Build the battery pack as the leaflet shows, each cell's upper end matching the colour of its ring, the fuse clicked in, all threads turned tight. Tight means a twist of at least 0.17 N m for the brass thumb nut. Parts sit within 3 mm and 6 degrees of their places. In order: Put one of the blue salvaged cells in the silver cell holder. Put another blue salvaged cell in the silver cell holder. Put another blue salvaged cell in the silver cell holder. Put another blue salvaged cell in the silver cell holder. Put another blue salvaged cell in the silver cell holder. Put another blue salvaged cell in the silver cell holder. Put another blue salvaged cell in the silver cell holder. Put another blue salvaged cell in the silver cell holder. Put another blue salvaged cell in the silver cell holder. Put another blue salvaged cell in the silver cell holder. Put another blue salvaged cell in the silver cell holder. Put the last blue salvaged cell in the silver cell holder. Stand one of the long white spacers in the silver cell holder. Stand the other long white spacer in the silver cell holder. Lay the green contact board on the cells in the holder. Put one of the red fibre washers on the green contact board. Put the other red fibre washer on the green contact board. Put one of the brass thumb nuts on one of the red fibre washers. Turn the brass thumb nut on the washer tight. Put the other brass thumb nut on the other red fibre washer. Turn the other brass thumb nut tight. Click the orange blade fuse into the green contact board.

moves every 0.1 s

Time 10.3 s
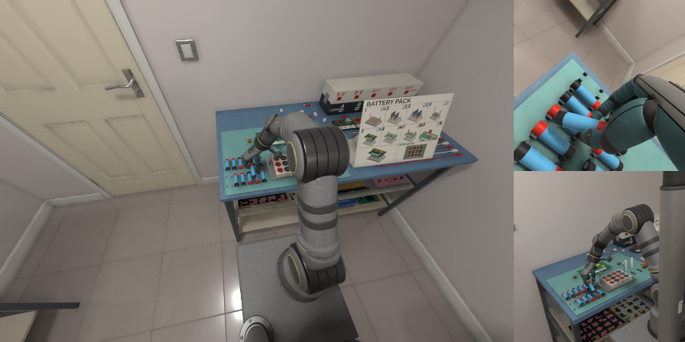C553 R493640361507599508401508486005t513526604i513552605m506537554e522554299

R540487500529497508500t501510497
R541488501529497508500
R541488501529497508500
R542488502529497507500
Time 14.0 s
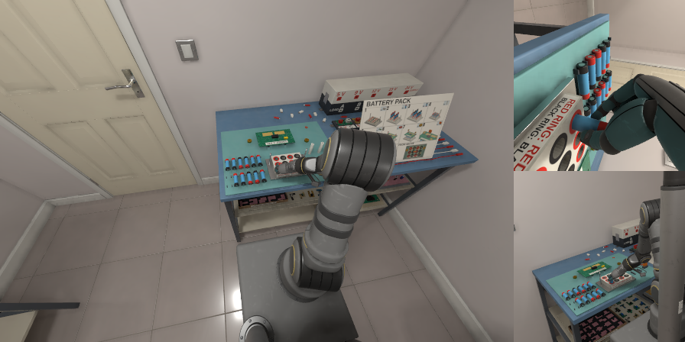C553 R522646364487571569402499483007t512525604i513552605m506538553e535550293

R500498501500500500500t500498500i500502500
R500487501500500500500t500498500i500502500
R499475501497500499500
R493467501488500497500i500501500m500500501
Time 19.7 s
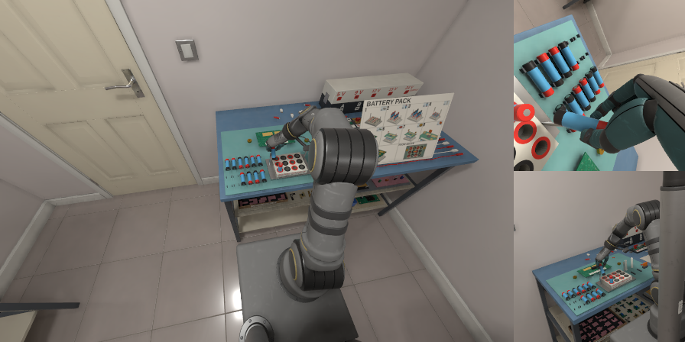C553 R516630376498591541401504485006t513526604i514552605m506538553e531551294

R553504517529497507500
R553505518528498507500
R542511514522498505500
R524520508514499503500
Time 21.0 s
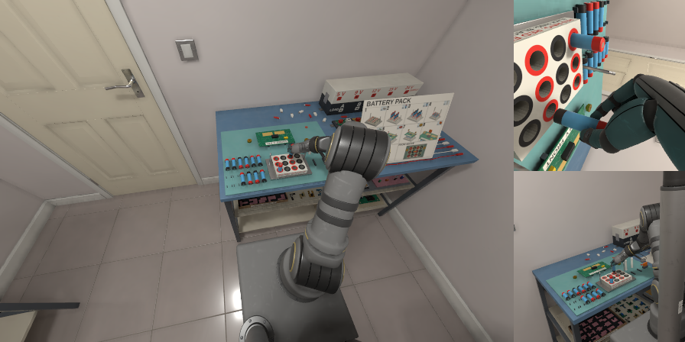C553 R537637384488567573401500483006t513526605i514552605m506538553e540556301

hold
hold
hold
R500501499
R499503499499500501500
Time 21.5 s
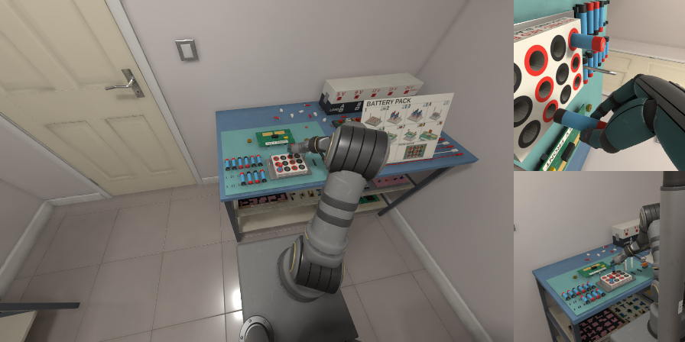C553 R536637384488567573401500483006t514526605i514552605m506538553e540556301

R499507499
R500510500
R500512500
R500514500
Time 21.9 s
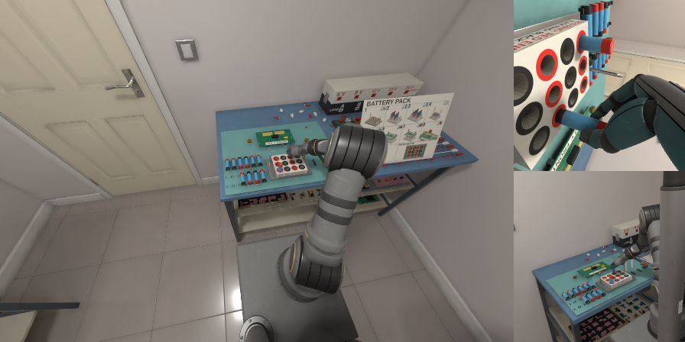C553 R536641384487568572401499483006t514526605i514552605m506538553e541557303

R500514500
R501513500
R501509500
hold
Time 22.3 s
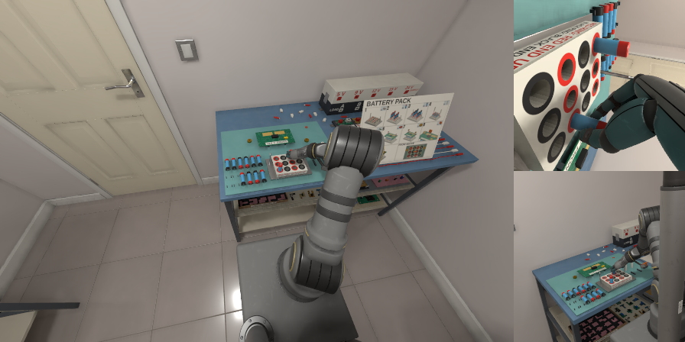C553 R536645384487568572401499483006t514526605i514552605m506538553e542559305

hold
R500500500
hold
Rt501506499i500495499
R500500501499500500500t501500500i500499500
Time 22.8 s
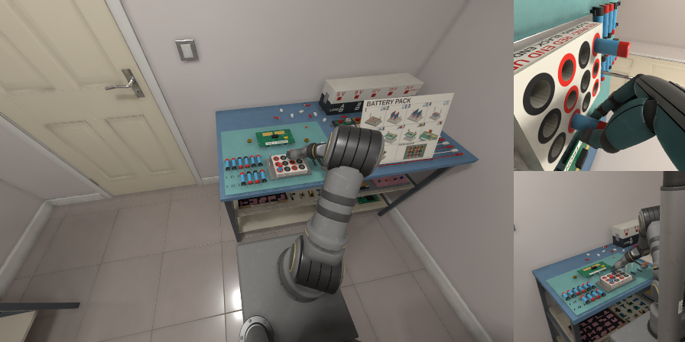C553 R536645384487568572401499483007t513526605i513552605m506538553e542559305

Rt500499500i500501500
Rt500498500i500501500
R500493500t500498500i500502500
R500480500t500497500i500503500
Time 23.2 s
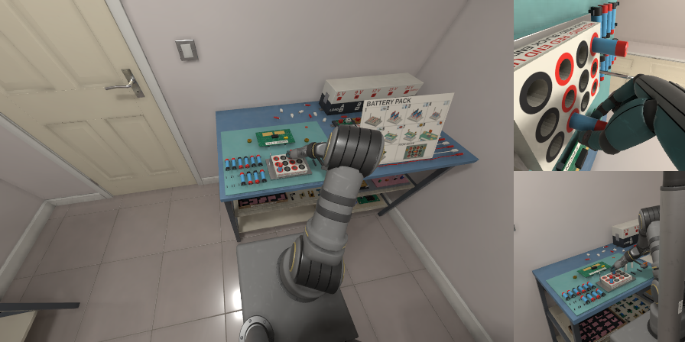C553 R536644384487568572401499483010t513523605i513554606m506538553e541559305

R495467499494500498500
R487458497484501495500m500499504
R475460493475502493500m500500505
R465469489471503492500m500500505
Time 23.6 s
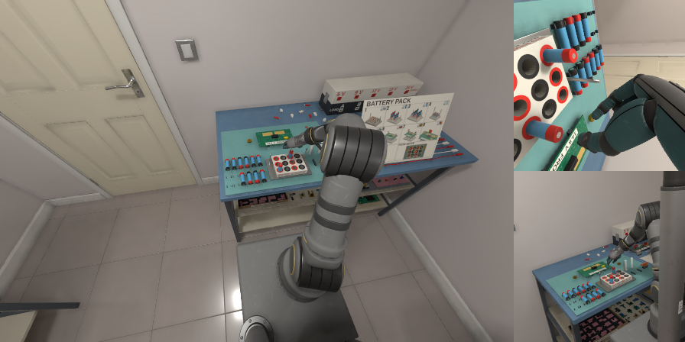C553 R530630381493583555401502484013t513521605i513556606m506538557e536553298

R458484487469503492500t499500500m499500505
R456498487469503492500m499499504
R456510487469503492500m500499503
R457517487469503491500m500500502
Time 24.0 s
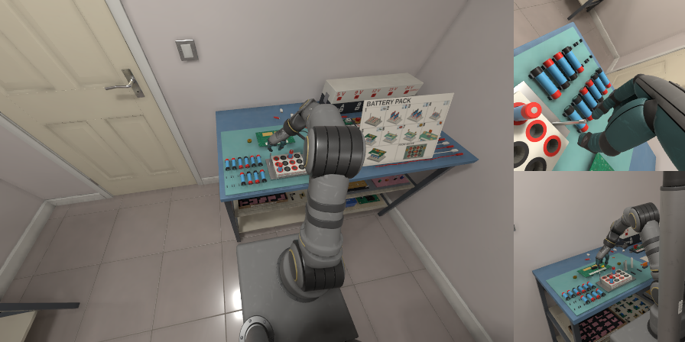C553 R514630375504598519401507486012t513521605i513556606m505537561e529554300

R458520487469503491500i499500500
R460522488469503492500m500500501
R460523488469503492500
R459524488469503492500
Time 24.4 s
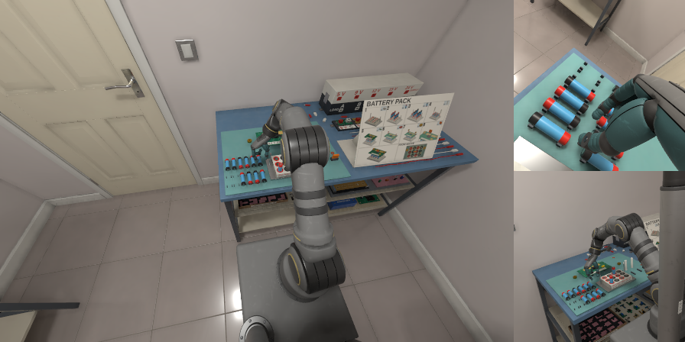C553 R499639369515596478402512485012t513521605i513557606m505537562e521563311

R457524487469503492500
R456526486469503492500
R460526486472503493500
R468526488478502494500
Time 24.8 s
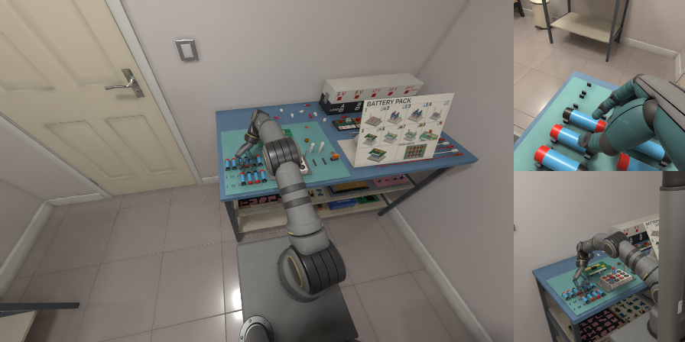C553 R484648363523579443403517483012t513521605i512557606m505537562e513582322

R479520492486501496500
hold
R498503499498501500500
hold
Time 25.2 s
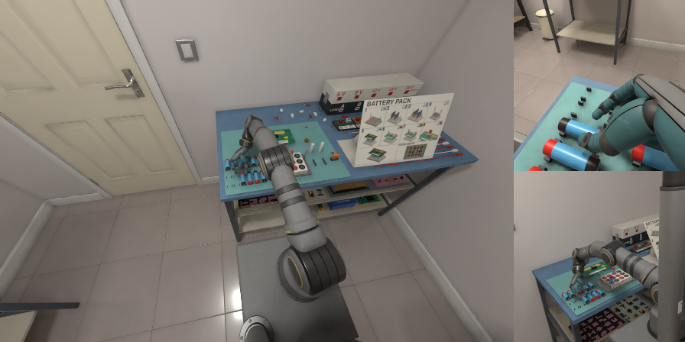C553 R480652361525573437403518482012t513521605i512557606m505537562e510591325

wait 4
R501499500
hold
hold
hold
R501506500
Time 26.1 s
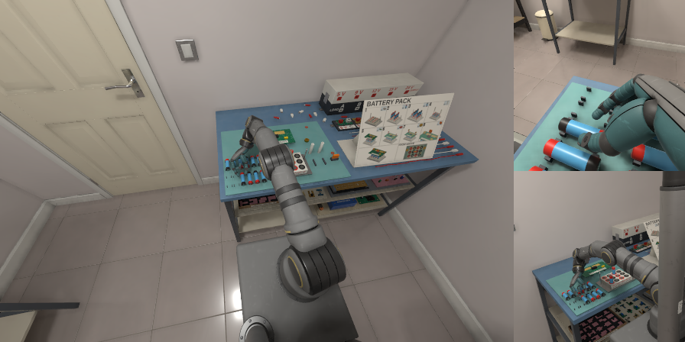C553 R480652361525573436403518483012t513521605i512557606m505537562e510591325

R500511500499500500500
R500514500
R500512500t500504500i500496500
R501508500501500500500t500506500i500494500e503502502
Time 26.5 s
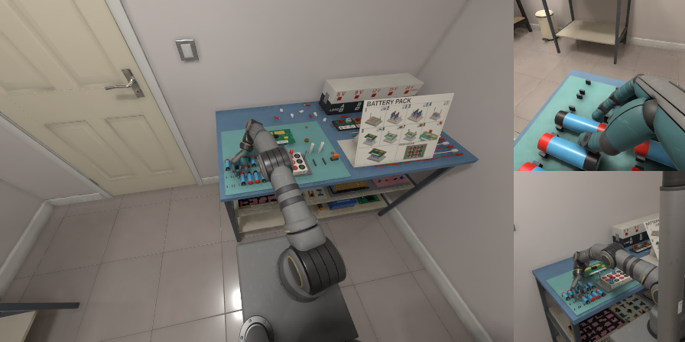C553 R480656361525572436403517482011t513522605i512556606m505537562e510594326

Rt500506500i501494500
R501500500t500501500i501493500
Rt500503499i500497499
Rt501508498i501493498m500500499
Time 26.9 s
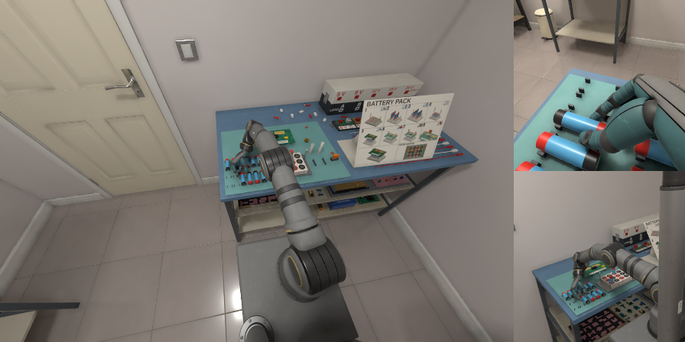C553 R480657361525573436403518483007t513524605i513551606m505537562e511594326

Rt501513496i501491496m500500497
Ri502490497
R501496500501500501500t500507498i501495498m500500497
R500490500m500500497
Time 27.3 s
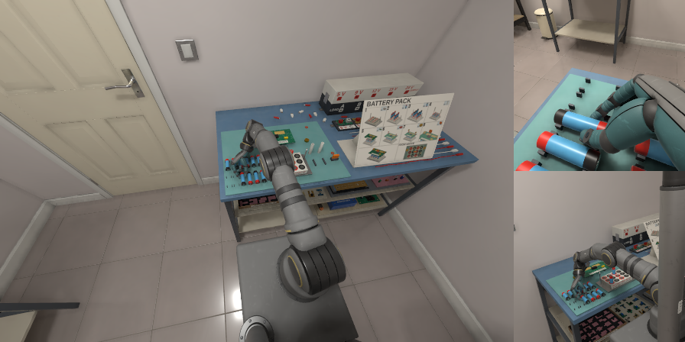C553 R480656361524574437403517483006t513526605i513552606m505537559e511593326

R503480500505500502500
R509471501511499503500t501506499m500500498
R520464502518498505500
R530461504524498506500
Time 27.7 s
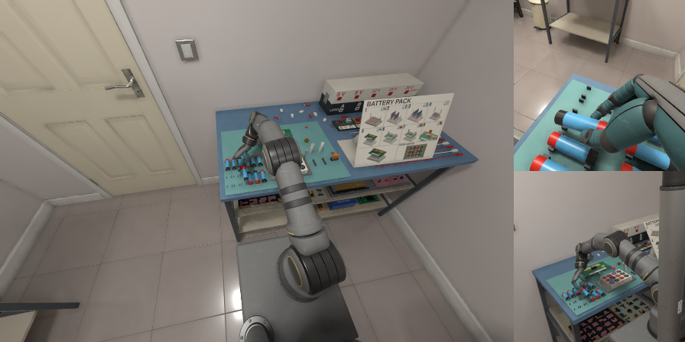C553 R484646362521584450402515484006t513526605i513552605m505537557e512581322

R539463506528497507500t501507498i501493498m500500499
R543468507530497508500t501508498i501491498
R546474508530497508500t501509497i501490497m500500498
R546478508530497508500t501510497i501489497m500500498
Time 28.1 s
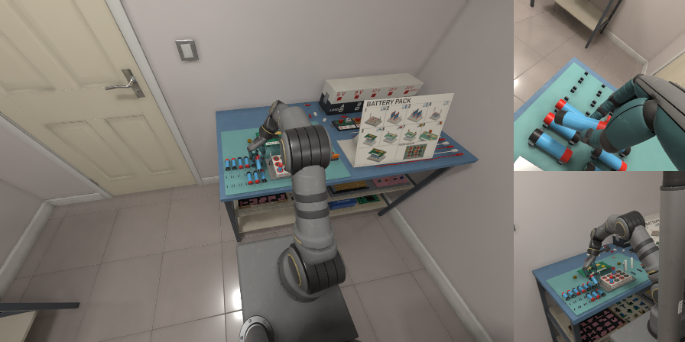C553 R500635366513598487402511486006t513526605i513552606m506537555e520561308

R546480507530497508500t501512496i502488496
R546481507530497508500m500501498
R546481508530497507500
R546482509530497507500
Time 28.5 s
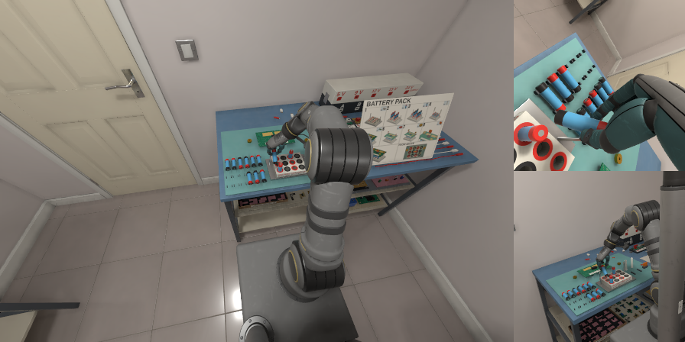C553 R517628370502597526401506486006t513526604i513551606m506538553e528551295

R547483509530497508500t501510498i502490497
R549486509530497508500t501507499i501493498
R546499509529497508500t501506499i501494499m500499501
R538520507529498507500m500499502
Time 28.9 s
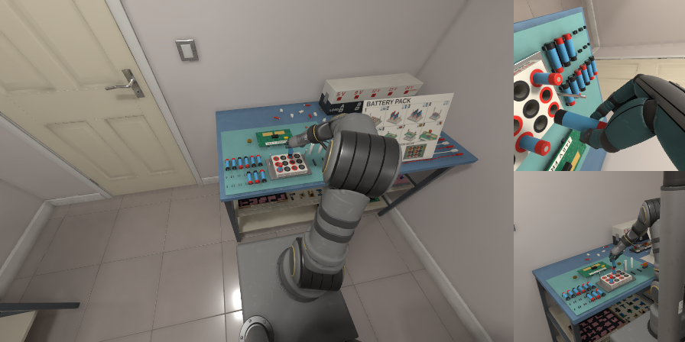C553 R534625375491579560401501484006t513526605i513552606m506537553e534549289

R525535505523498506500i501494498
R513537502514499503500m500500502
R504527501506499501500
R500514500
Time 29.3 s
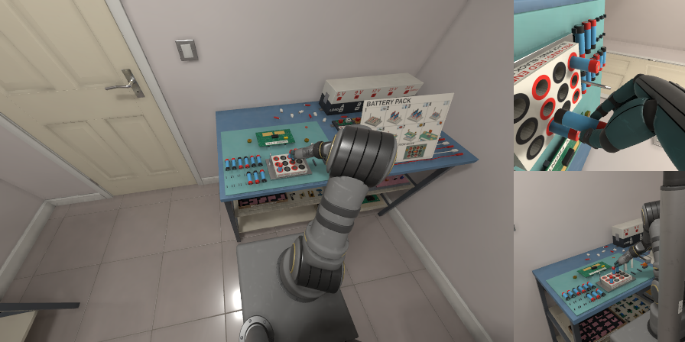C553 R538636376487567573401500483006t513526605i513552606m506537555e539553296

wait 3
R500500500
hold
R500501500
R499502499
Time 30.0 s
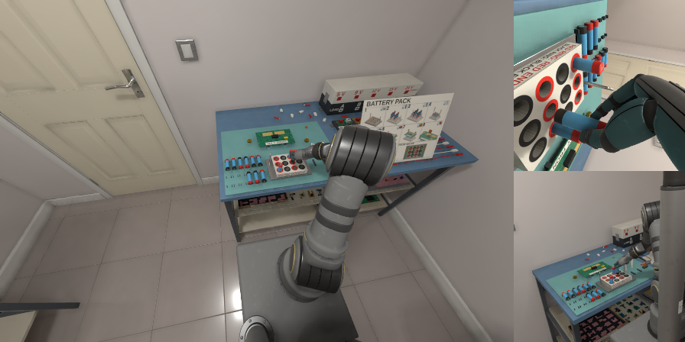C553 R538637376487567573402500483006t513526605i513552606m506537556e539553297

R499505498
R499508499
R500512500
R500514500
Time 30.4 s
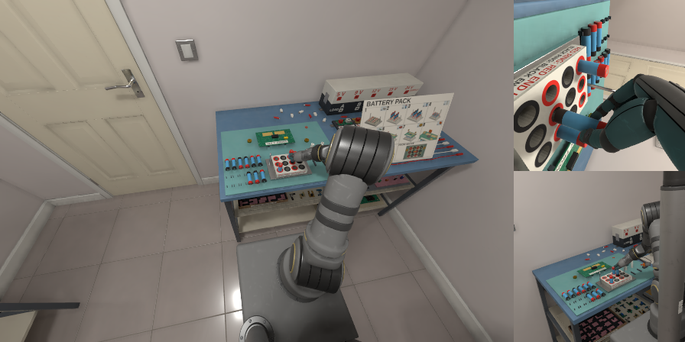C553 R538639375487567573402500483006t513526605i513552606m506537556e539554298

R500514500
R500514500
R500512500
hold
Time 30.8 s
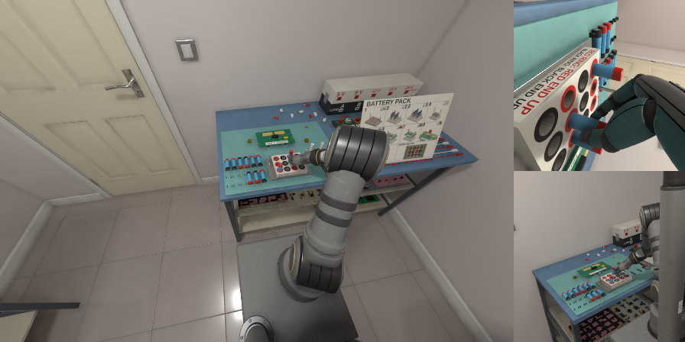C553 R538645375487567573402500483006t513526605i513552606m506537556e540556301

hold
hold
hold
R501500501499500499500t500503499i500497499
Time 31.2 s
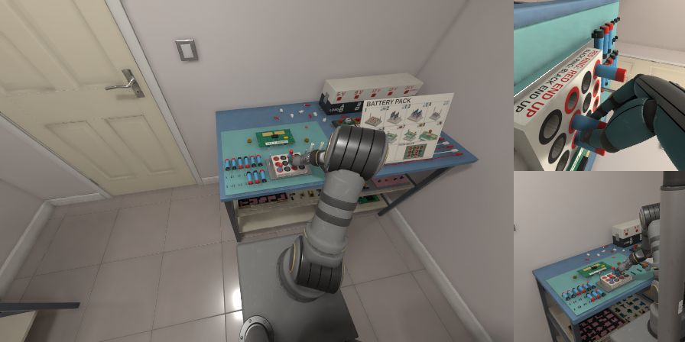C553 R538646375487567573402500483006t513526605i513552606m506537556e540556301

Rt499500500i500499500
Rt500499500i500501500
R500498500t500498500i500502500
R500488500501500500500t500498500i500502500
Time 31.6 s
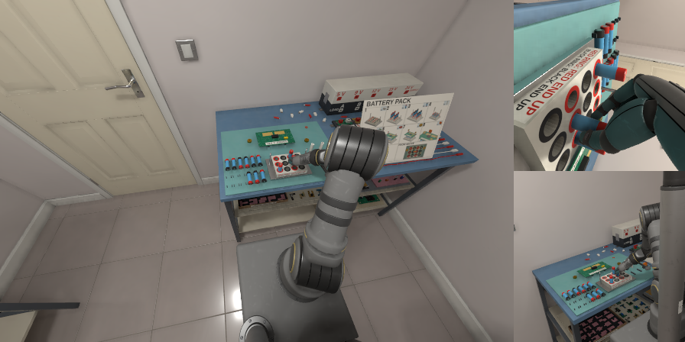C553 R538645375488568572402501483009t513524605i513554606m506537556e540556301

R499476500t500497500i500503500
R493465497500500499500t500497500i500503500m500500502
R483461494499500498500m500501503
R466468487498500496500t501500500
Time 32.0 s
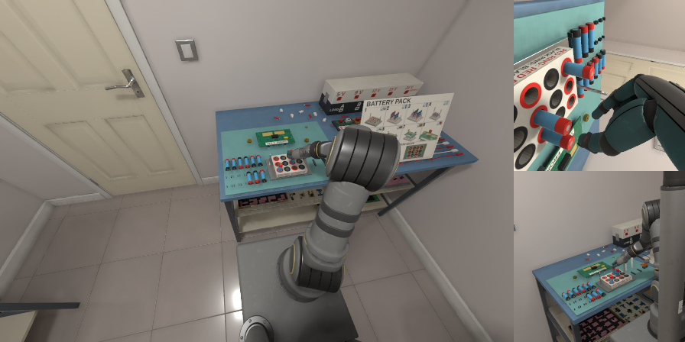C553 R534633374489568572401503483014t512521605i513557606m506538558e537551293

R452481481498500495500t500501500m500500502
R444500478498500495500m500500502
R443517477498500494500
R444529478497500494500m500500502
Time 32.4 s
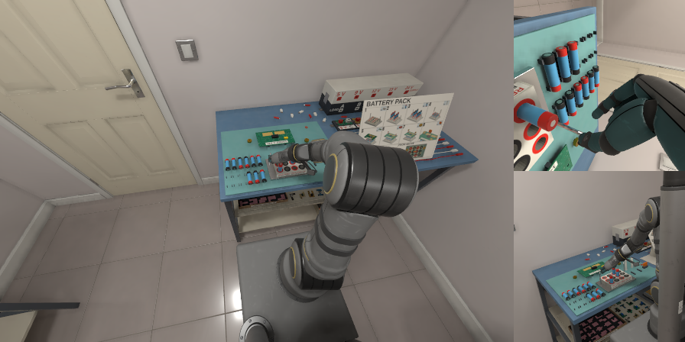C553 R514634366495571571402510483013t513522605i513557606m506538560e532546280

R444534478497500494500
R445534478498500495500
R449533479498499495500m500500501
R461529483
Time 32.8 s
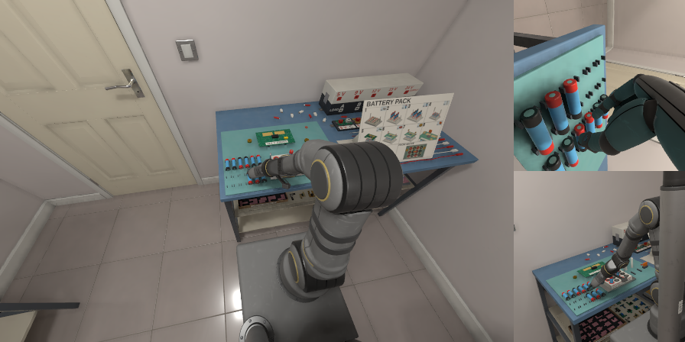C553 R494646357500573569403516482013t513522605i513557606m506537561e528546281

R474524489499500498500
R487515495m500499501
hold
R500501500500500500500
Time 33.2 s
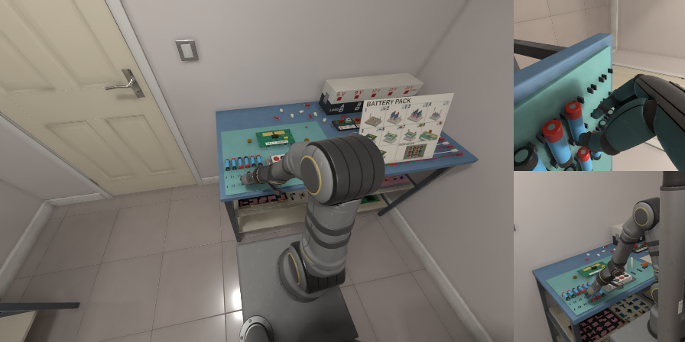C553 R489652355501573568403517483012t513522605i513557606m506537562e525548286

hold
hold
R501506501499500500500
R500512500
R500514500
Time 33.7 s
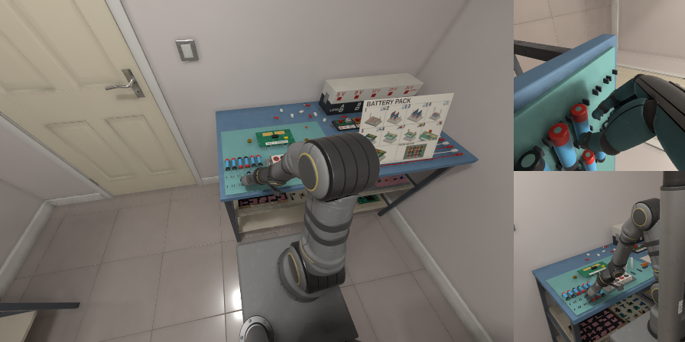C553 R489655355501574568403517483012t513522605i513557606m506536562e525548287

R500512500t500505500i500496500
R501508500t500507500i500494500
R501504500501500500500i500494500
R501501500t500501499i500493499
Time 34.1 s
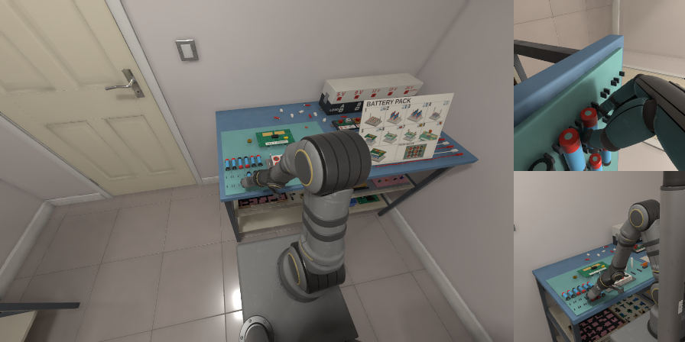C553 R489657355501573568403517483007t512525606i513553606m506536562e524549290

Ri501492499
Rt501506499i501496499
Rt501512498i501493498m500500499
Rt502516496i502490496m500500497
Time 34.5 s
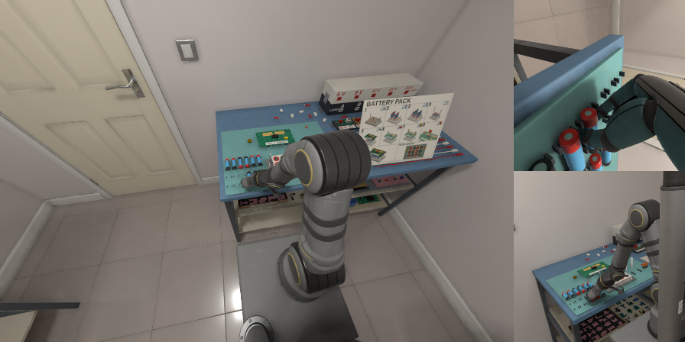C553 R489657355501573568403517483005t512526605i513552606m506537562e524550290

R500497501499500500500i502488496
R500490501498501500500i502487496m500500497
R503483504493503502500t502512496i502489496m500500497
R511479509485507505500t501508498i501492498
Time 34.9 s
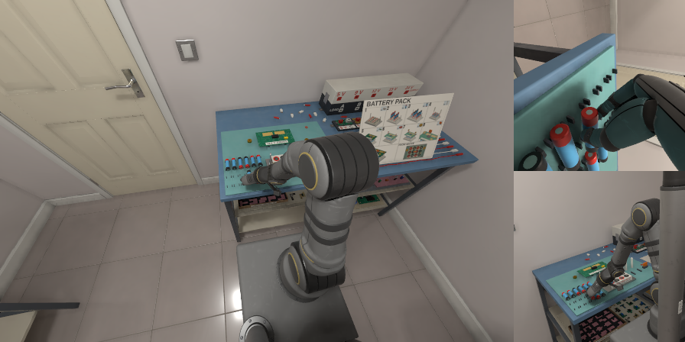C553 R489654355501575566403516484005t513527605i513552606m506537559e525548288

R518479514477510507500t500507498i501493498m500500497
R523481516472512507500t500508498i501492498
R524483516470513507500t500509497i501491497
R525484516470513507500t501510497i502490497m500501498
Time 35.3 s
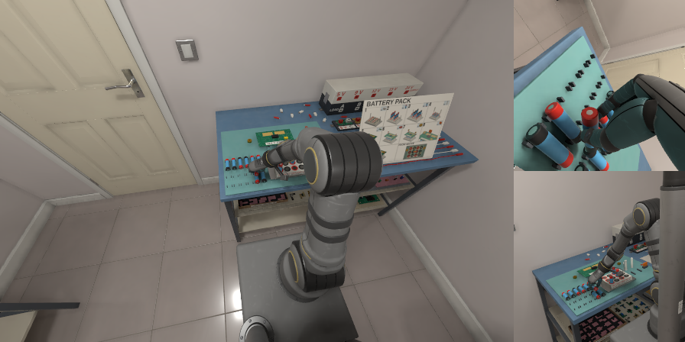C553 R496647360501592538400503494005t512527605i513552606m506537556e527549289

R524485516470513507500t501511497i502489497
R523485516470513507500t501513496i502488496m500501498
R522486516470513508500i502487496
R522486516470513508500
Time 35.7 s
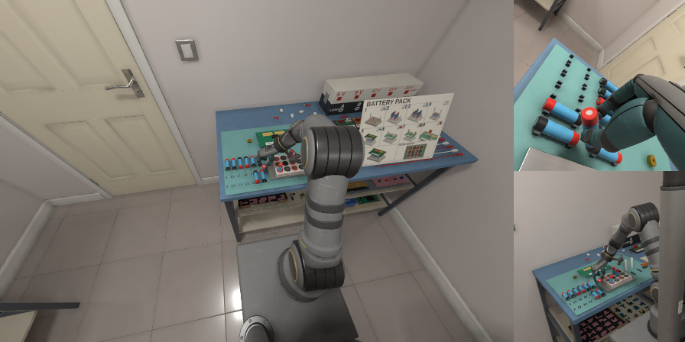C553 R504642365495600501401495512005t512527605i513552606m506538554e528554299

R522487516471513508500t502513496m500500499
R523487515471513508500
R523487515471513508500
R523487516471513508500
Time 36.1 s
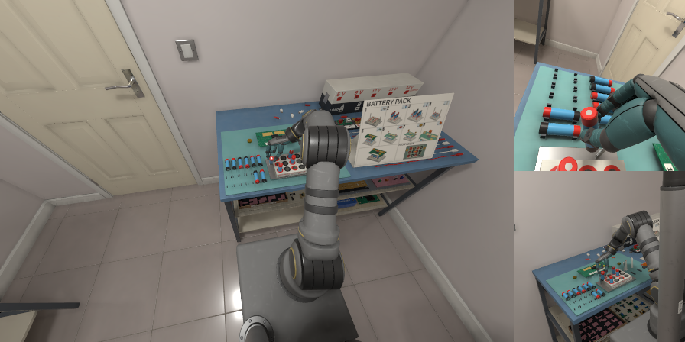C553 R513637369482592465405493531005t512527605i514552606m506538553e531563311

R524487516471513507500t501512497i501488496
R526487516471513508500t502513496i502487495
R521496513476511507500
R512512508484507505500i502487496
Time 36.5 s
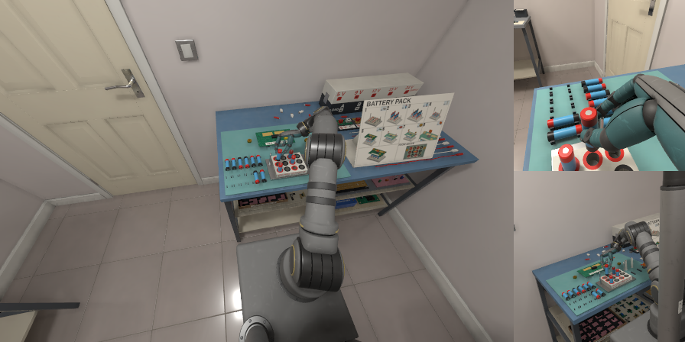C553 R521632374465570438413499548005t512527605i514552606m506538553e538576321

R503519503
R500513500498501501500t501510497i500491497
R500504500500501500500t501507498i500493498m500500501
Rm500499502
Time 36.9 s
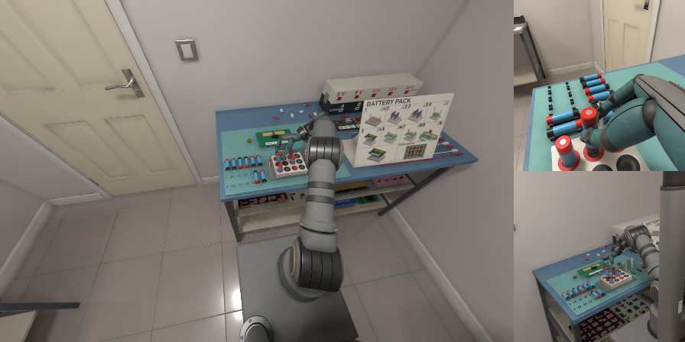C553 R522637375463567436413500550006t512526605i513552606m506538553e539581324

hold
R500500500m499499502
R500505499502500500500
R500510498503500500500e503499500
R500513499502502500500
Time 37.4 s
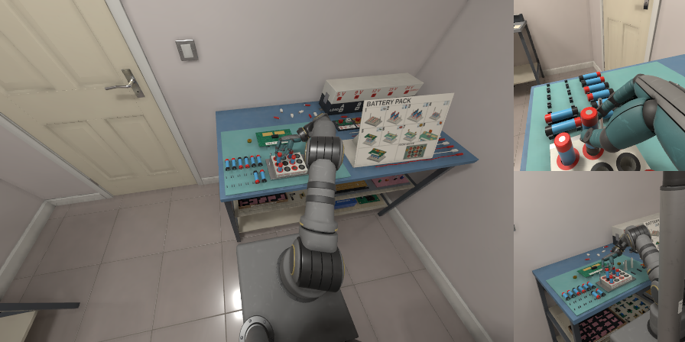C553 R522638374463568437414499550005t512526605i513552606m505537555e540581324

R501514499501504500500
R501515500500506500500
R501515500500507500500
R501510500
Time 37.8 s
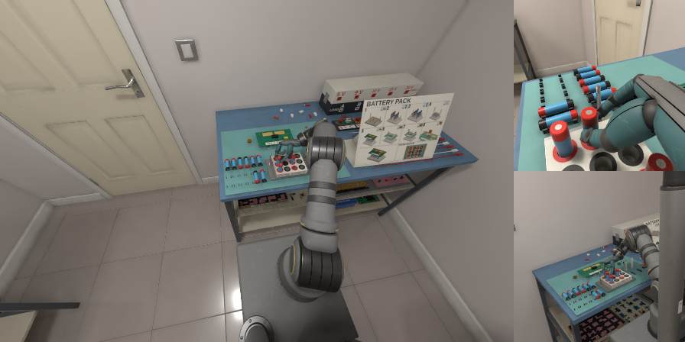C553 R522644374458568440417499556005t512526605i513552606m505537555e540581323

hold
hold
R500500500
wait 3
R499500500
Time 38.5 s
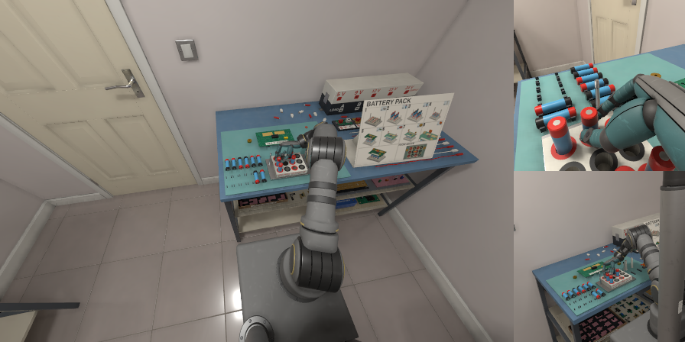C553 R522646374457568441418499557005t513526605i513552606m505537555e541581323

hold
hold
hold
Rt500505499i501494499
R500500500499500501500t500502500i500498500
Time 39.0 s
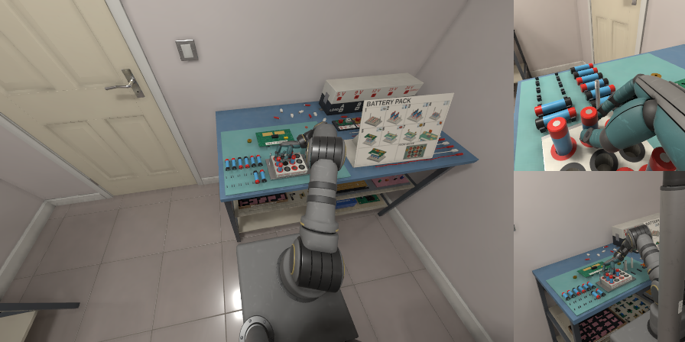C553 R521646374457568441418499557005t513526605i513553606m505537555e540581323

R500500500500500501500t500499500i500501500
R500498500501500500500t500499500
R500488499502500499500t500498500i500502500
R499477499504499498500t500498500i500502500
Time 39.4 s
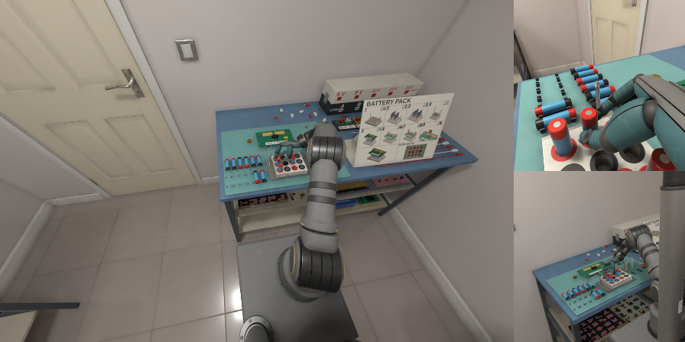C553 R521644374457569441418498557008t513524605i513554606m505537555e540580323

R496471496511495496500t500496500i500504500m500500501
R491474493520490494500t500498499i500503499m500499503
R486482489525487492500
R482491487526487491500m500499503
